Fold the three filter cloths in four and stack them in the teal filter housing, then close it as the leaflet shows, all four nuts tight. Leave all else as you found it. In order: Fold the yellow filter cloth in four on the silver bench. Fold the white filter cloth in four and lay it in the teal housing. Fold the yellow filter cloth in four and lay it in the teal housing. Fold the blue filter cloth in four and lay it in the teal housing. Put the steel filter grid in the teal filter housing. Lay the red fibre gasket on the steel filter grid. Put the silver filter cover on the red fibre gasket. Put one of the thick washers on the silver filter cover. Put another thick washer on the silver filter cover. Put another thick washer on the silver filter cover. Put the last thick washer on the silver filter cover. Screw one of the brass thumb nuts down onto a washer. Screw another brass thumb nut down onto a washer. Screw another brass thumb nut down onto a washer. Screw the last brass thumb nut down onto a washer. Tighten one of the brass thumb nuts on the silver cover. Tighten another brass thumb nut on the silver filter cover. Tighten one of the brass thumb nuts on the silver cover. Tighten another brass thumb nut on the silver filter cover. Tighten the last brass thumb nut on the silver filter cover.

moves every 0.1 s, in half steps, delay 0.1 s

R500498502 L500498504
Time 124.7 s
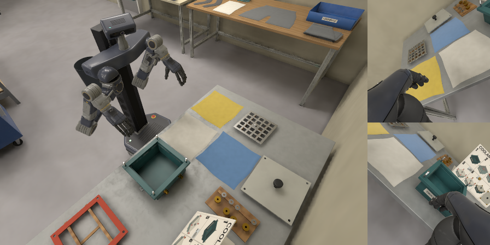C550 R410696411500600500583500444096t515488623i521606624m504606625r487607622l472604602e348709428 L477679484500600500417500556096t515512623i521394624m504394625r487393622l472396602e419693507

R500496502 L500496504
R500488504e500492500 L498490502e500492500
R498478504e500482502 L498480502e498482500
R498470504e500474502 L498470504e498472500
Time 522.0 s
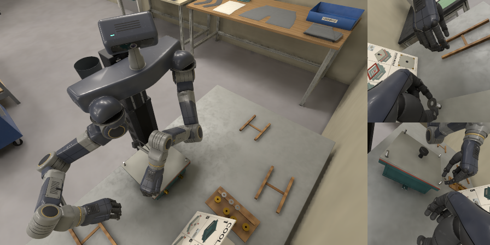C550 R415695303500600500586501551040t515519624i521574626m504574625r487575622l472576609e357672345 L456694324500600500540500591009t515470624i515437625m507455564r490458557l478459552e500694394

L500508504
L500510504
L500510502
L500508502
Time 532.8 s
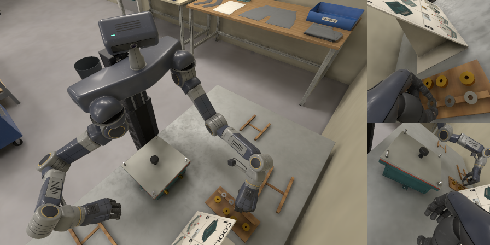C550 R415695303499600500586501551040t515519624i521574626m504574625r487575622l472576609e357672345 L546718314500600500549500587008t515470624i516438626m506455565r490458557l478459552e531687402

L459436538500510500500
L454442544502512500500
L452448544502512500500
L450454546500514500500e500510510
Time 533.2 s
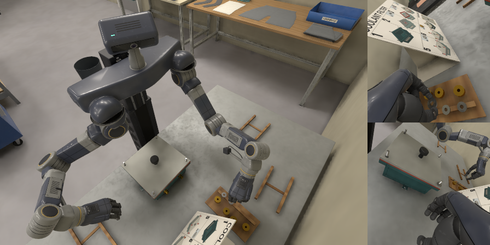C550 R415695303500600500586501551040t515519624i521574626m504574625r487575622l472576609e357672345 L540706319500600500553500585008t515470624i516438626m506455565r490458557l478459552e530689403

L448456550500514502500
L446458552502514502500
L442462552502516502500
L440466554500516500500
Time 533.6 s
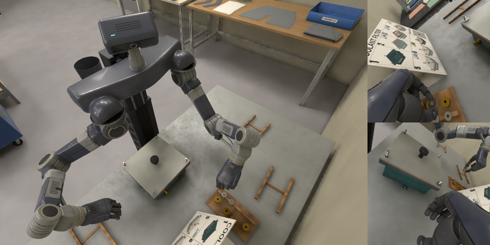C550 R415695303499600500586501551040t515519624i521574626m504574625r487575622l472576609e357672345 L528695330500600500562500578008t515470624i516438626m506455565r490458557l478459552e530692405

L440470554500514500500e507508514
L438478556502514502500e521504523
L438484558502514502500e523504525
L433488565500516502500e523504527
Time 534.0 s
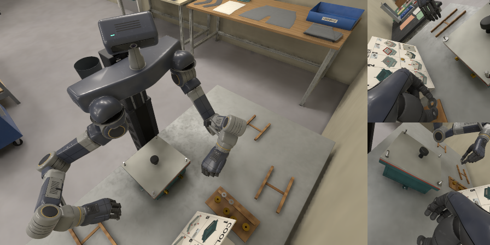C550 R414695303500600500586501551040t515519624i521574626m504574625r487575622l472576609e357672345 L514689342501600500570500571008t515470624i516438626m506455565r490458557l478459552e530694409

L425490569500516502500e527502531
L425492567502516502500e531494529
L432496561502514502500e533488525
L452498544500510502500e525490517
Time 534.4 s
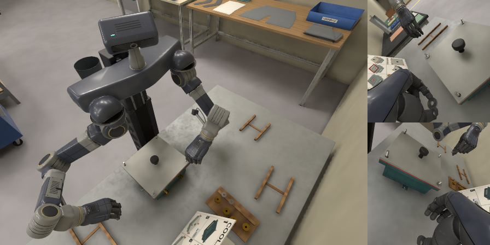C550 R415695303500600500586501551040t515519624i521574626m504574625r487575622l472576609e357672345 L499687356501600500578500563008t515470624i516438626m506455565r490458557l478459552e536694415

L473502527e514496511
L488516512e513500518
L496528504e513502526
L498520504
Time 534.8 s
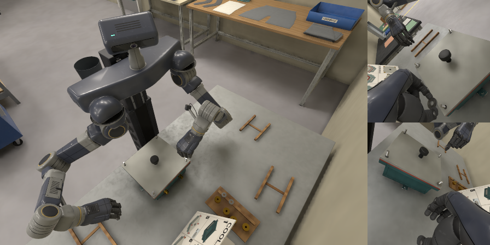C550 R415695303500600500586501551040t515519624i521574626m504574625r487575622l472576609e357672345 L492688362500600500581500559008t515470624i516438626m506455565r490458557l478459552e541693419

L500506504500502500500
hold
L500500502500500500500
hold
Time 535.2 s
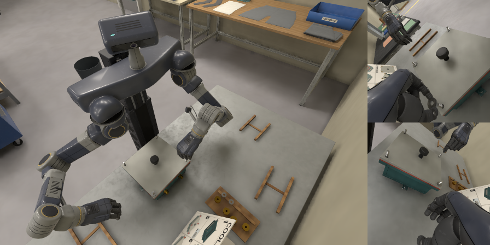C550 R415695303499600500586501551040t515519624i521574626m504574625r487575622l472576609e357672345 L492691362500600500581500559008t515470624i516438626m506455565r490458557l478459552e541694421

hold
L498502502
L498506502
L498510502
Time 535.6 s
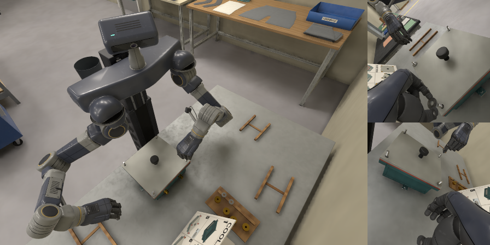C550 R415695303499600500586501551040t515519624i521574626m504574625r487575622l472576609e357672345 L492691362500600500581500559008t515470624i516438626m506455565r490458557l478459552e541694421

L500510502t502492498
L500508502
L500508502
L500510502
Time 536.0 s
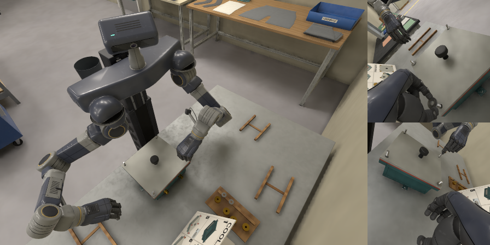C550 R415695303500600500586501551040t515519624i521574626m504574625r487575622l472576609e357672345 L492694362500600500581500559008t516470624i516438626m506455565r490458557l478459552e540695422

L500510502
L500508502
L500508502
L500510504
